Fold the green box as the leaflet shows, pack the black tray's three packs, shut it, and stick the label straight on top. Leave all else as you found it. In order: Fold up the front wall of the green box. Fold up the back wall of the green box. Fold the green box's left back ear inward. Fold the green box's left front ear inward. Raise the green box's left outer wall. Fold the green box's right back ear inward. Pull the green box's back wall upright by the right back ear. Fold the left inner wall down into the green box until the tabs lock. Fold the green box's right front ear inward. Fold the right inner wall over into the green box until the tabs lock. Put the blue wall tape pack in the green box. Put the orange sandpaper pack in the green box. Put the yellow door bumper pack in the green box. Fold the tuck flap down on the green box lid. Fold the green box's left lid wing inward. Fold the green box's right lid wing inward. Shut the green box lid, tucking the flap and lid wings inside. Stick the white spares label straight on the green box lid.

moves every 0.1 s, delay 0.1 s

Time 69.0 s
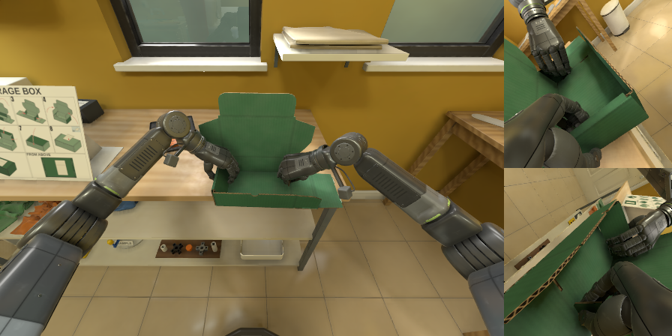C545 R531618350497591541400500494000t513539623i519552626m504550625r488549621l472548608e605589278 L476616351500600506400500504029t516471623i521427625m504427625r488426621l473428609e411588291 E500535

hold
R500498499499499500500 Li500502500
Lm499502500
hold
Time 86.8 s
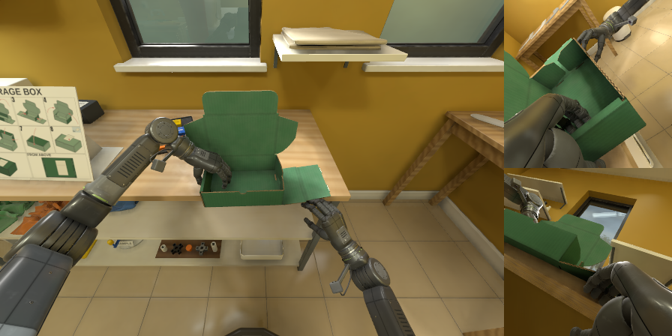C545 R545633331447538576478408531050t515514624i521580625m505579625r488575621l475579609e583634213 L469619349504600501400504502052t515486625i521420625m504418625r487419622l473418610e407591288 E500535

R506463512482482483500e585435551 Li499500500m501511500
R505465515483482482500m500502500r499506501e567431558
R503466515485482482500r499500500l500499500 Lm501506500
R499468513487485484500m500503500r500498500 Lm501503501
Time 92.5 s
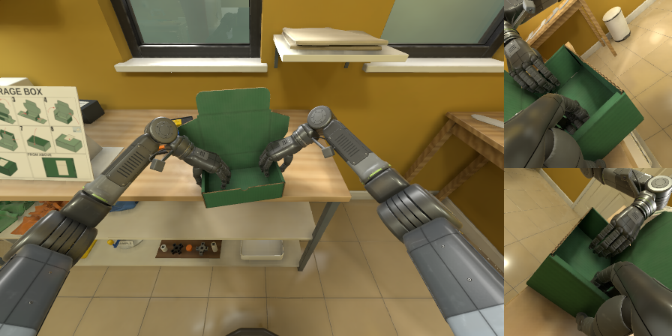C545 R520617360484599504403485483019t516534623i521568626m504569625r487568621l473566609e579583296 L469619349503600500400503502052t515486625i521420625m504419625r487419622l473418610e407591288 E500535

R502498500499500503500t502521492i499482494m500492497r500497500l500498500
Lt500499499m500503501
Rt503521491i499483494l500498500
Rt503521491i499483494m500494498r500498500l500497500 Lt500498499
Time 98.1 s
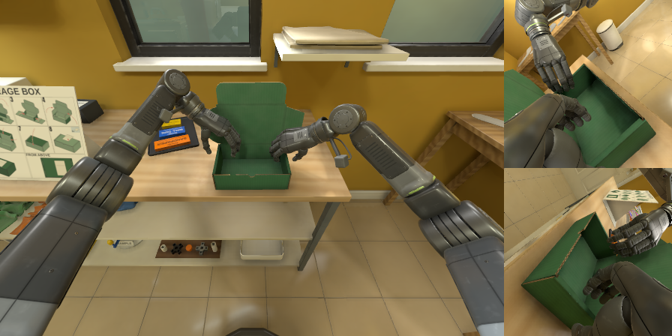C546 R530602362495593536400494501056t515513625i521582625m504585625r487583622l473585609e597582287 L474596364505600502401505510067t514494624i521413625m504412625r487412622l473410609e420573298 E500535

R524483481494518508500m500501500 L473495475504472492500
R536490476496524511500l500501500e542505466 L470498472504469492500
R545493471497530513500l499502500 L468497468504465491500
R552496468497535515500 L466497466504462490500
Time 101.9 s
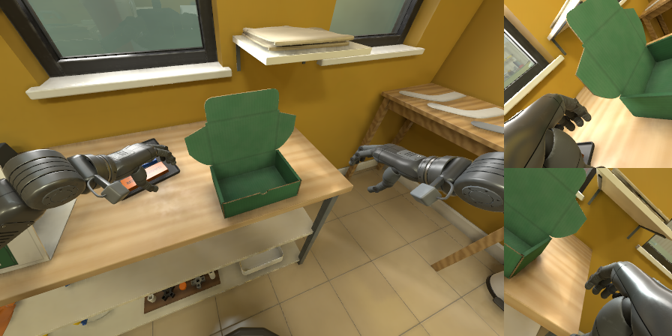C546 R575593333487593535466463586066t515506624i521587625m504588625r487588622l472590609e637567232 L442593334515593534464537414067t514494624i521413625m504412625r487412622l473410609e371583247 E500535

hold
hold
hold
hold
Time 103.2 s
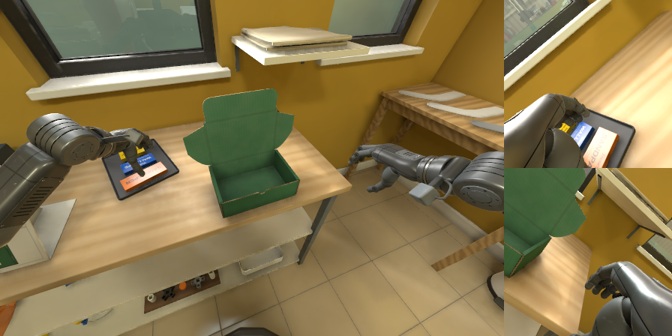C545 R574593333487593535466463586066t515506624i521587625m504588625r487588622l472590609e636568233 L419594355504598519515518403085t515503624i521403625m504404625r487403622l472403606e379586264 E500535

L460513536491471500500
L465519531492475499500
L471521527493479499500
L478519520495484500500
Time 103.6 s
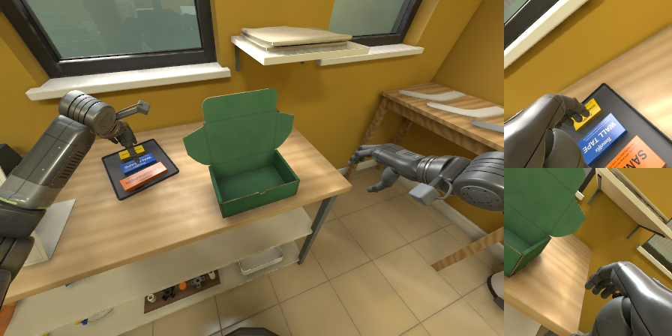C546 R574593333486593535466463586066t515506624i521587625m504588625r487588622l472590609e636568233 L402600370501600504555503417085t515503624i521403625m504404625r487403622l472403606e392584280 E500535

L485513513497489501500
L491506506
L497501502500498500500
hold
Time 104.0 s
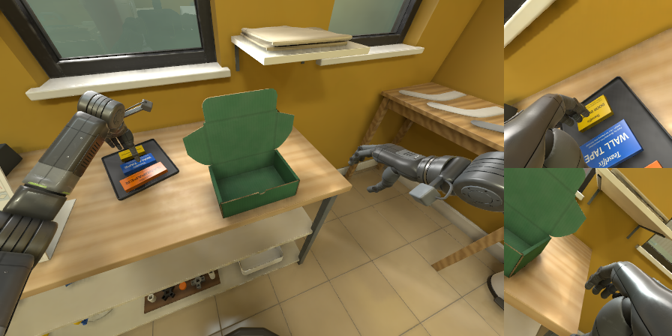C546 R574593333486593535466463586066t515506624i521587625m504588625r487588622l472590609e636567233 L397605375500600500566500425085t515503624i521403625m504404625r487403622l472403606e396583283 E500535

L500499499500500500500
hold
L500501499t500494500i500506500m500505500r501505500l500505502
L500503499t500489500i500511500m500511500r501510500l501510503
L500504499t500496501i500502501m500501500r500506500l501505502
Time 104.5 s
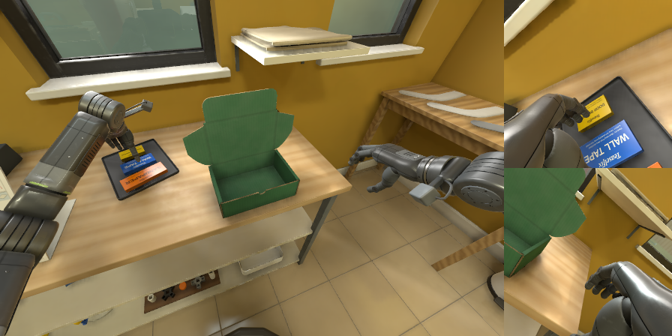C546 R574593333486593535466463586066t515506624i521587625m504588625r487588622l472590609e636568233 L397606375500600500566500425075t516498625i521409625m504408625r488407622l472407608e396583283 E500535

L501505499500501500500t500486500i500507500m500504499r500506500l500504501
L501505498t499497500i500503500m500503500r500502500l500502501
L501506498t500500499i500501499r500504500
L500505498t500502499i500502499m500504500l500502500
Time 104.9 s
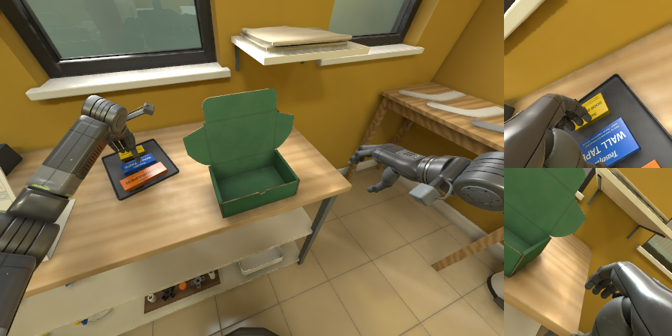C546 R574593333486593535466463586066t515506624i521587625m504588625r487588622l472590609e636568233 L397608375500600500565500424062t515490625i521414626m504412625r488412622l473411609e396584283 E500535

L501505499t500490500i500505500
L501505499t500499500i500502500l500500499
L501505499500501500500t500501500l500499500
L500506498i500499500
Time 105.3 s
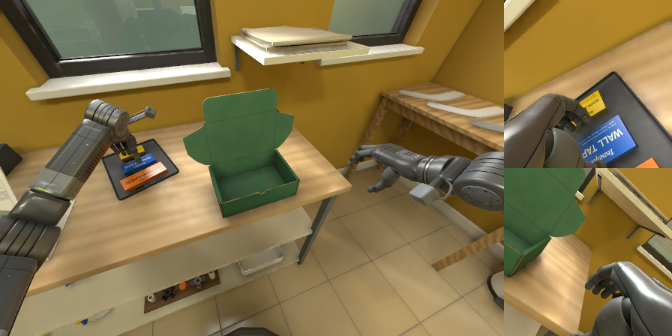C546 R574593333486593535466463586066t515506624i521587625m504588625r487588622l472590609e636568233 L397611375500600500565500424058t515488625i521416625m504415625r488414622l473413609e396585282 E500535

L500506498t500502500
L500507498
L500508499
L500509499
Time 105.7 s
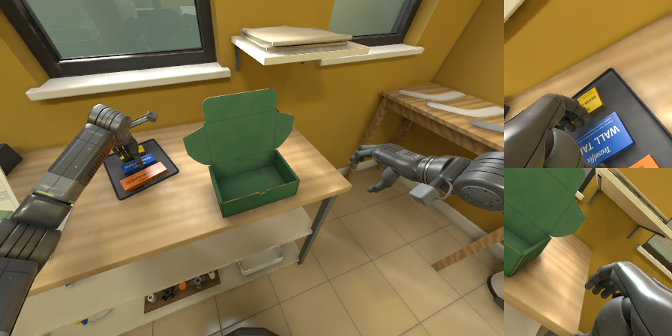C546 R574593333486593535466463586066t515506624i521587625m504588625r487588622l472590609e636568233 L398614375500600500565500424062t515491625i521416625m504415625r488414622l473412609e395587281 E500535

L500508499
L500506499e498500498
L500504499
L500502499
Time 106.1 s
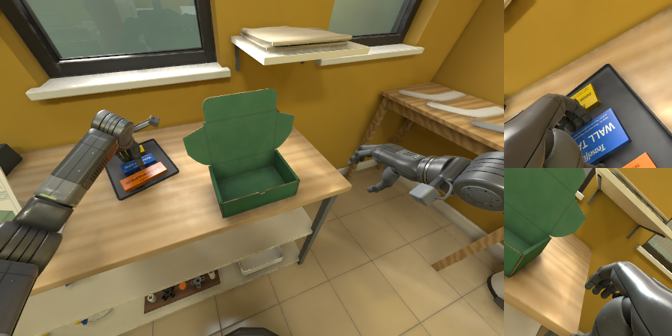C546 R574593333486593535466463586066t515506624i521587625m504588625r487588622l472590609e636568233 L398617375500600500565500424062t515491625i521416625m504415625r488414622l473412609e395588281 E500535

hold
L500500500
hold
hold
L500499498t500498500i500503500m500503500r500503500l500502500
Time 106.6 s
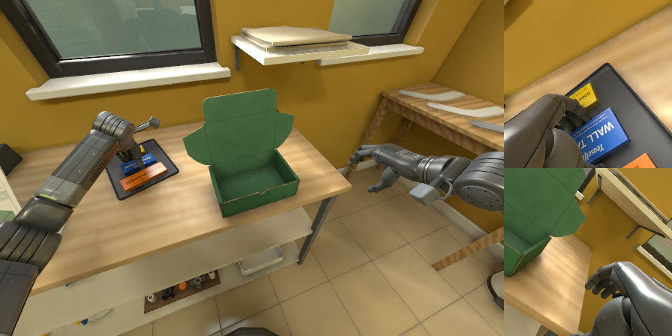C546 R574593333486593535466463586066t515506624i521587625m504588625r487588622l472590609e636568233 L398618375500600500565500424061t515491625i521416625m504415625r488414622l473412609e395588281 E500535

Lt500495500i500505500m500505500r500505500l500504500
Ll500504500
L500499499t500496500i500505500m500505500r500505500l499504500
Lt500496500i500505500m500505500r500505500l499504500
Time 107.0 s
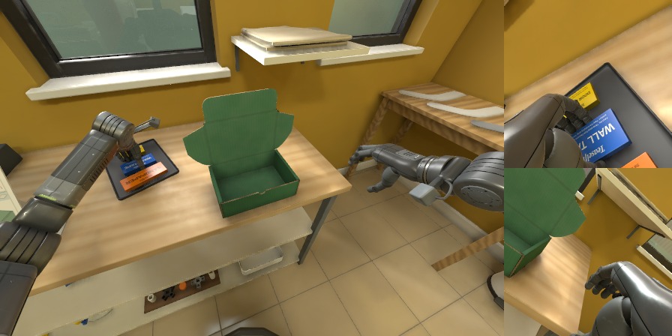C546 R574593333486593535466463586066t515506624i521587625m504588625r487588622l472590609e636568233 L398618375500600500565500424053t515487625i521420625m504420625r488419622l473417609e395588281 E500535

Lt500501500i500505500m500501500r500505500l500504500
Lt500498500i500501500r500505500l500505500
Lt500491499i500502500r500501500
L500499499t500485498i500504499m500502499r500501499
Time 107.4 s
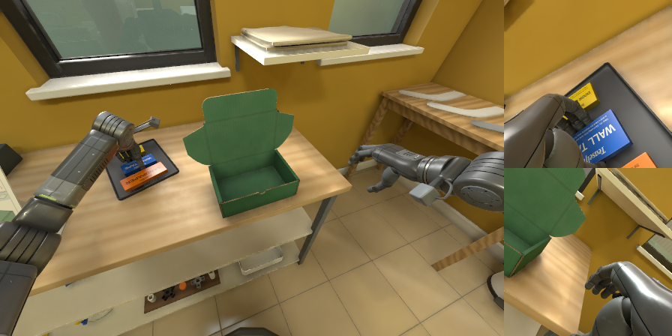C546 R574593333486593535466463586066t515506624i521587625m504588625r487588622l472590609e636568233 L398618375500600500565500424052t515488625i521422626m504421625r487423622l473423609e395588281 E500535

L500492499t500485498i500505499r500502499
L501481498t500486498i500508499m500505499r500502499l500502500
L504465496501501500500m500505500
L508454491500502500500
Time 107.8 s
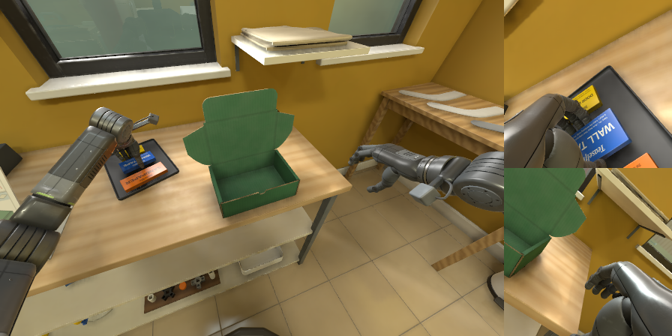C546 R574593333486593535466463586066t515506624i521587625m504588625r487588622l472590609e636568233 L399611374500600500564500423049t516486624i521422625m504422625r487422621l473425609e395586281 E500535

L514451484500503500500m500504500
L522457477500504500500
L532470468500505500500
L541485459499506500500e492504491
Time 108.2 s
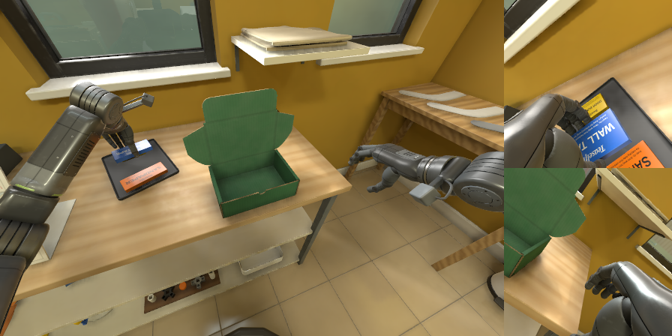C546 R574593333486593535466463586066t515506624i521587625m504588625r487588622l472590609e636568233 L407595366500600501560501420049t516486624i521422625m504422625r487422621l473425609e392582281 E500535

L547495452499508500500
L549498450499508499500e493507490
L550499450499508499500e490495492
L550499450499508499500e487481496
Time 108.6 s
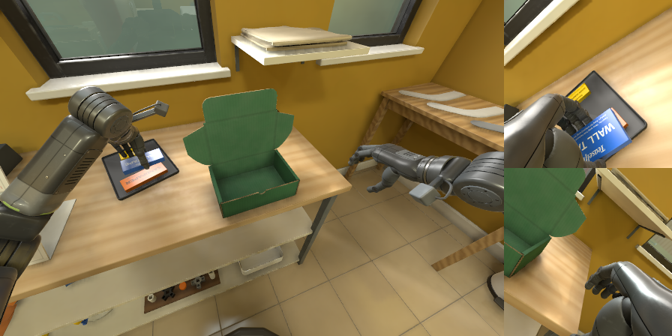C545 R574593333486593535466463586066t515506624i521587625m504588625r487588622l472590609e636568233 L423593349500600501553501415049t516486624i521422625m504422625r487422621l473425609e390585278 E500535

L550500450499509500500e489474500
L550500450499508499500e495471505
L552500457499508499500e505470514
L553500469499506499500e516471523
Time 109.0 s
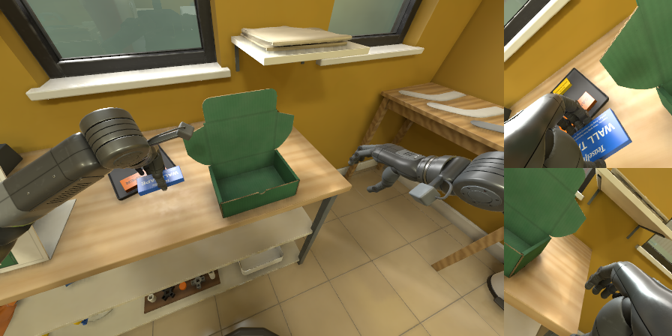C545 R574593333486593535466463586066t515506624i521587625m504588625r487588622l472590609e636568233 L443593330500600501543501410049t516486624i521422625m504422625r487422621l473425609e386576278 E500535

L556501488499505500500e529470532
L559500509499503499500e540464536
L562502523499502499500e548459536
L563501529499502499500e552455531
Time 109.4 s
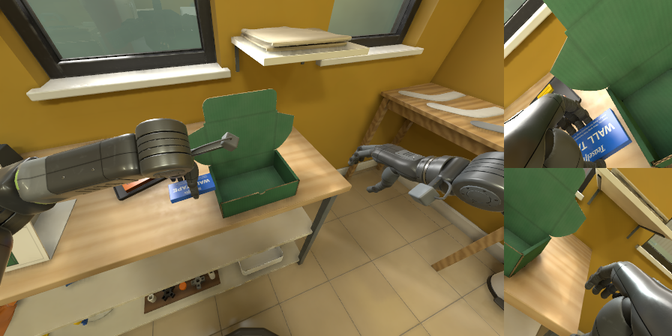C546 R574593333486593534466463586066t515506624i521587625m504588625r487588622l472590609e636568233 L469594329500600500537500407049t516486624i521422625m504422625r487422621l473425609e402559293 E500535

L560501529500502500500t499487498m500504499e554463525
L558502529e556481521
L551511526501501499500
L539522522
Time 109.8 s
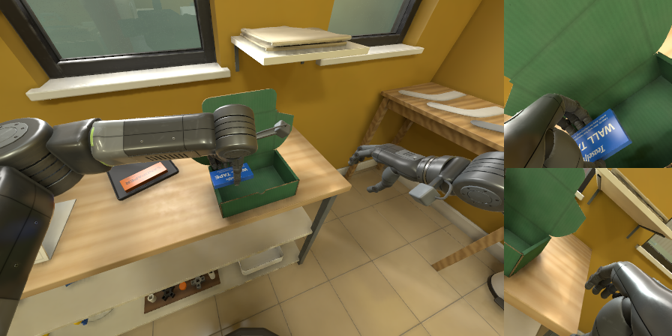C545 R574593333486593534466463586066t515506624i521587625m504588625r487588622l472590609e635568233 L490595339499600499536500407049t515486624i521422625m504422625r487422621l473425609e418549300 E500535

L526532517
L516537513
L510537508
L505532504e508516501
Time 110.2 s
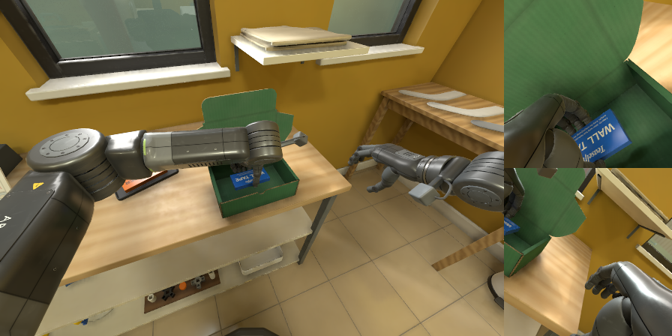C546 R574593333486593535466463586066t515506624i521587625m504588625r487588622l472590609e635568233 L500608346500600500535500406049t515486624i521422625m504422625r487422621l473425609e431556303 E500535

L502524501
L500515500
L499508499
hold
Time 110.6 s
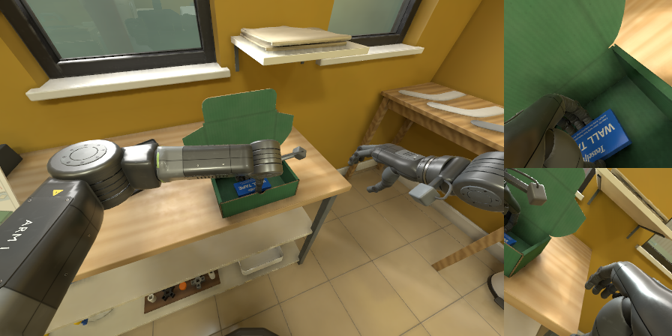C546 R574593333486593535466463586066t515506624i521587625m504588625r487588622l472590609e635568233 L502618347500600500535500406049t515486624i521422625m504422625r487422621l473425609e433561303 E500535

L499500499
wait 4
L499498499
hold
hold
L499497499t500493500i500504500m500502500r500501500
L498495499t499500500i500501500m500501500r500501500
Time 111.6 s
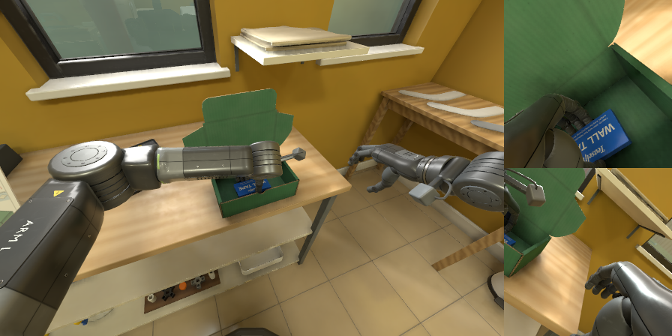C546 R574593333486593535466463586066t515506624i521587625m504588625r487588622l472590609e635568233 L502618347500600500535500406049t515486624i521422625m504422625r487422621l473425609e433562303 E500535

L498487497t500501500i500499500m500499500r500499500l500499500
L497477495t500501500i500498500m500498500r500498500l500498500
L496464493t500501500i500497500m500497500r500497500l500497500
L494456491t500502500i500497500m500497500r500496500l500496500e494475499
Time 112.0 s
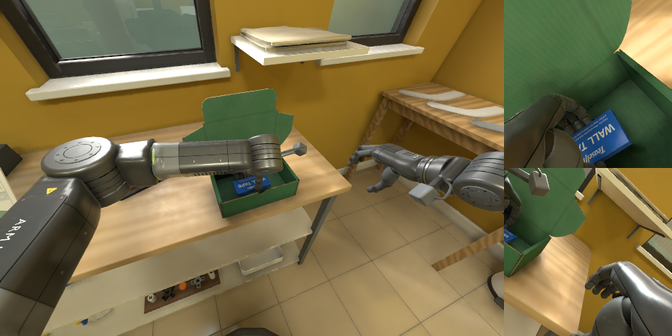C546 R574593333486593535466463586066t515506624i521587625m504588625r487588622l472590609e635568233 L501610345500600500535500406054t515489624i521420626m504420625r487420621l473423609e432558303 E500535

L488455488t500505500i500494500m500494500r500493500l500489500
L481461485t500504500l500492500
L465474480500499500500
L451486475499498500500l500497500
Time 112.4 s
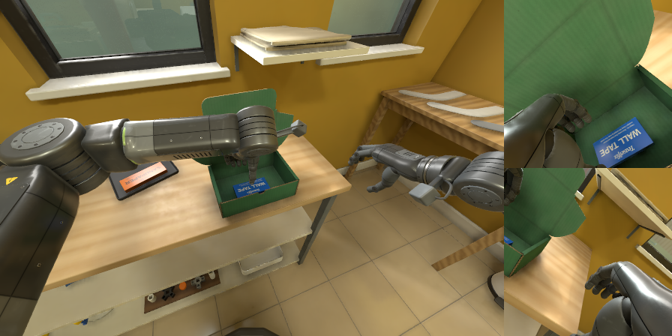C546 R574593333486593535466463586066t515506624i521587625m504588625r487588622l472590609e635568233 L493595340500600501535500406064t515493624i521414626m504414625r487414622l473414610e423550301 E500535

L440495472499497500500e446487479
L437497470500497500500e443484472
L435498469500496500500e441490466
L436499471499496500500e445501463
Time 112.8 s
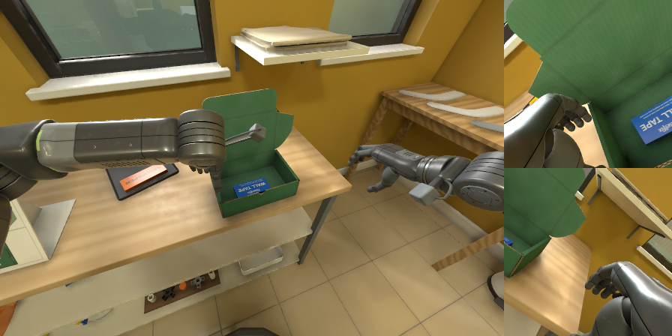C545 R574593333486593535466463586066t515506624i521587625m504588625r487588622l472590609e636568233 L469593329501600501539501408064t515493624i521414626m504414625r487413621l472411609e401546291 E500535

L437500483499495501500e448505461
L440501498499494501500e456506462
L443501519500492500500e470505469
L445501534500490500500
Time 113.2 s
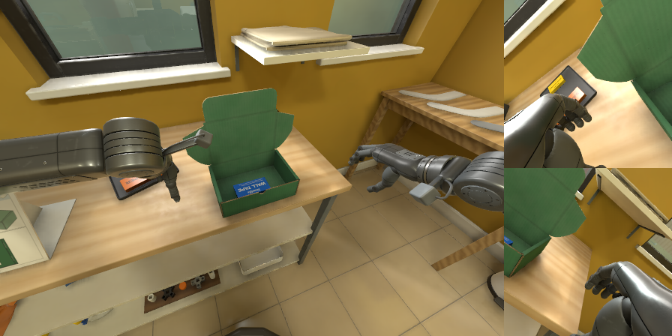C545 R574593333486593535466463586066t515506624i521587625m504588625r487588622l472590609e636568233 L446594327500600500547500412064t515493624i521414626m504414625r487413621l472411609e383548277 E500535

L446501544500489500500
L447502546500489501500
L451506543500490501500
L455510539501491500500
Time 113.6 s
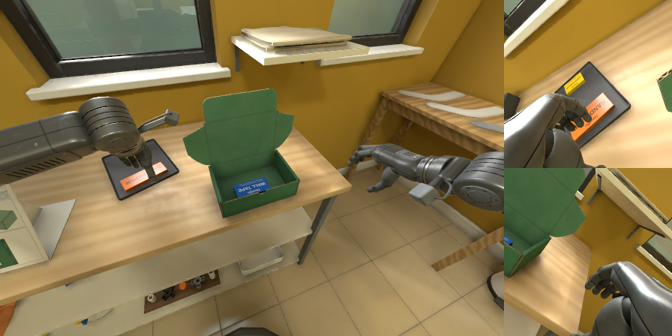C545 R574593333486593535466463586066t515506624i521587625m504588625r487588622l472590609e636568233 L425595345500600499559499420064t515493624i521414626m504414625r487413621l472411609e380551273 E500535

L462518533501491500500
L468523528501492501500
L477522521500495501500
L484515515501497500500
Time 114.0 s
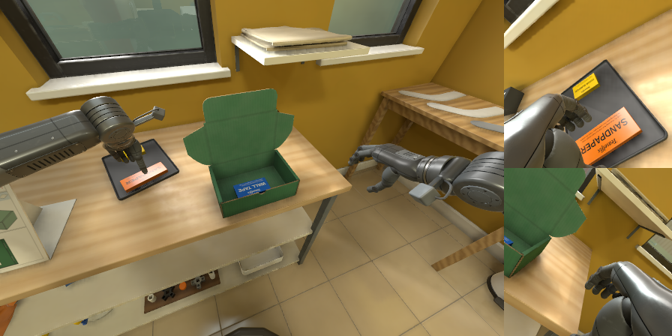C545 R574593333486593535466463586066t515506624i521587625m504588625r487588622l472590609e636568233 L412602356500600499567500426064t515493624i521414626m504414625r487413621l472411609e380554274 E500535

L492507507
hold
hold
hold
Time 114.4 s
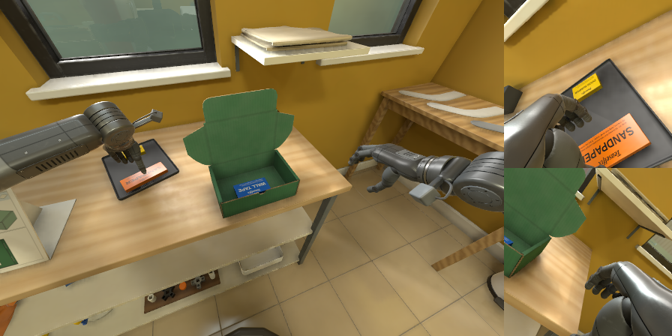C545 R574593333486593535466463586066t515506624i521587625m504588625r487588622l472590609e636568233 L409605359500600500568500427064t515493624i521414626m504414625r487413621l472411609e381556275 E500535

hold
hold
hold
L501499499
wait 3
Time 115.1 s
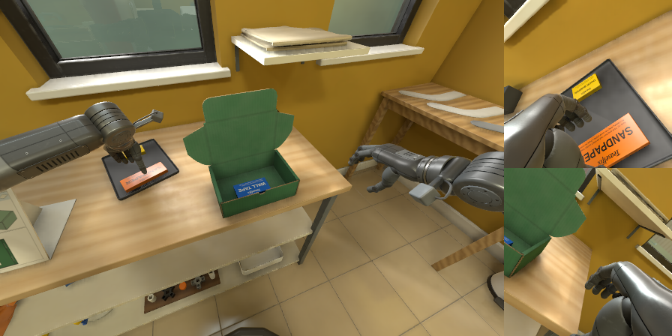C545 R574593333486593535466463586066t515506624i521587625m504588625r487588622l472590609e636568233 L410605359500600500568500427064t515493624i521414626m504414625r487413621l472411609e381556275 E500535

L500508499
L500516499
L500521499
L500518500
L500515500
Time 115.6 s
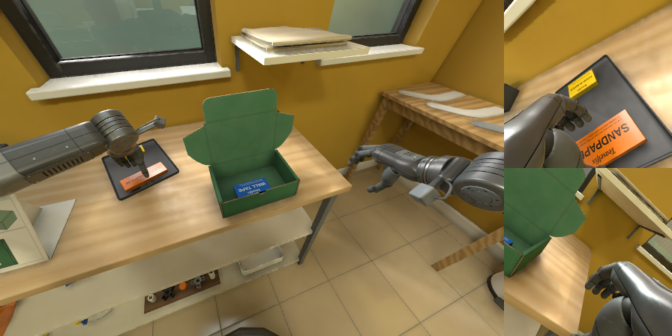C545 R574593333486593535466463586066t515506624i521587625m504588625r487588622l472590609e636568233 L410611359500600500568500427064t515493624i521414626m504414625r487413621l472411609e381558275 E500535

L499511500
L498508500
L498505501
L498504501
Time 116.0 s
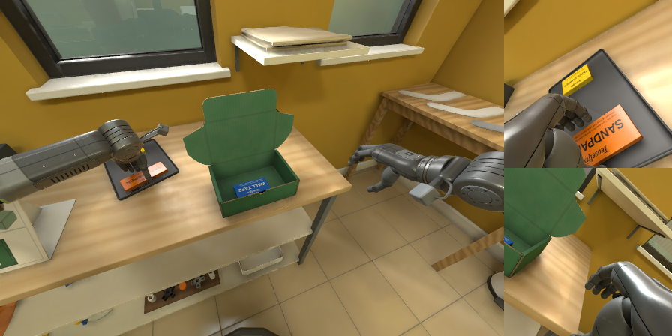C545 R574593333486593535466463586066t515506624i521587625m504588625r487588622l472590609e636568233 L409616359500600500568500427064t515493624i521414626m504414625r487413621l472411609e381560275 E500535

L498504501
hold
hold
hold
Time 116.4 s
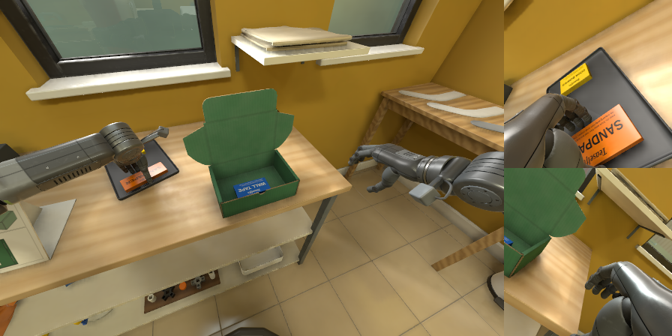C545 R574593333486593535466463586066t515506624i521587625m504588625r487588622l472590609e636568233 L409618360500600500568500427064t515493624i521414626m504414625r487413621l472411609e382561275 E500535

Lt500496500i500502500m500503500r500503500l500502500
L501499498t500494500i500505500m500505500r500505500l500504500
Lm500505500r500505500l500504500
Lt500495500i500505500m500505500r500505500l500504500
Lt500496500i500505500m500505500r500505500l500504500
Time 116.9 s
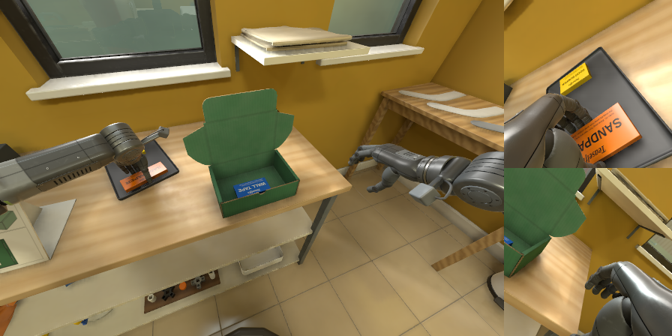C545 R574593333486593535466463586066t515506624i521587625m504588625r487588622l472590609e636568233 L409618360500600500568500427055t515488624i521418626m504419625r487418621l473415609e382561275 E500535

Lt500501500i500505500m500501500r500505500l500504500
Lt500496500i500501500r500504500l500505500
Lt501489499i500502499m500501499r500501500
Lt501484498i499504499m500503499
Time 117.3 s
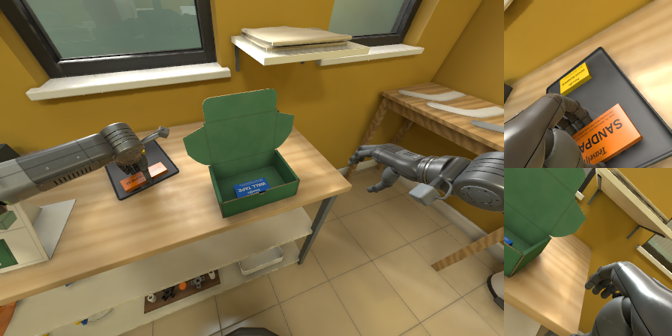C545 R574593333486593535466463586066t515506624i521587625m504588625r487588622l472590609e636568233 L409618360500600500568500427054t515489624i521421626m504420625r487422622l473421609e382561275 E500535

L500492499
L500481499i500508500m500505500l500502500
L502467497r501502500e499485499
L505456494500501500500t499488499
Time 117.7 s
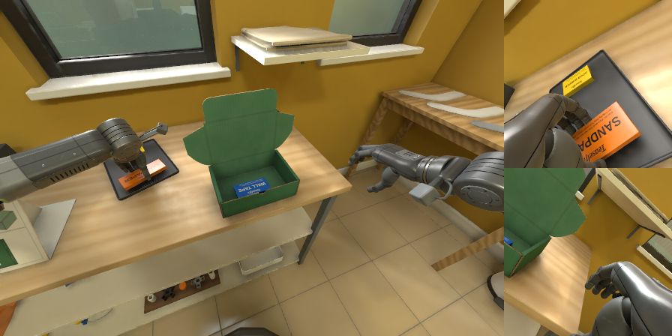C546 R574593333486593535466463586066t515506624i521587625m504588625r487588622l472590609e636568233 L409614360500600500568500427051t516486624i521420625m504420625r487420622l473423609e381560275 E500535

L512451488500503500500t499487499i500508499
L520456481500505500500
L530469473500507500500
L539482465499509500500e497492496
